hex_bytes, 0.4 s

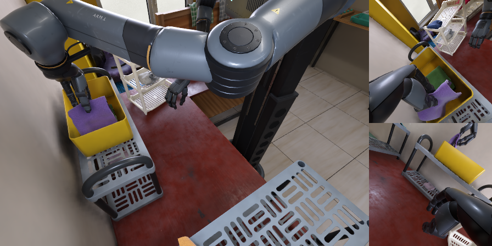R -51 607 656, -12 98 -17, -73 -20 -65, 29, tips 17 24 124, 26 69 125, 6 69 125, -15 69 121. L -287 343 379, 8 96 -27, 45 -27 -85, 4, tips 15 -29 125, 24 -49 124, 6 -50 125, -13 -48 121. Base. Camera 743, -2 75 66, 100 3 0

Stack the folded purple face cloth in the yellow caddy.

800800800800800800B3380080080080080080080080080080080080080A8039537DA801802FFF800800800800800800800800800800800800800800800
